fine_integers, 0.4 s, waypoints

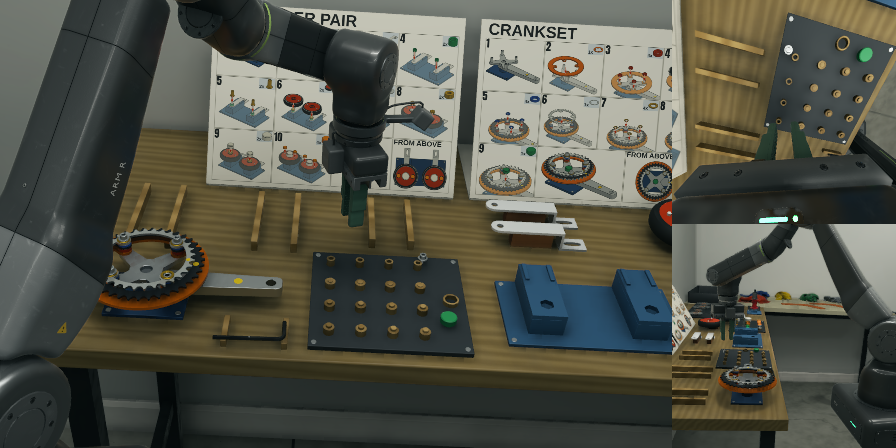R 492 -384 99, 0 0 -100, -98 -22 0, 19. Base. Camera -441 -231 737, 81 -11 -57, -10 -99 5
49167,-38397,9888,24505,-19632,-10,1908,0,0,0

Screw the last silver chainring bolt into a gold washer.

49639,-44615,9114,28186,-13911,32,1908,17,19,0
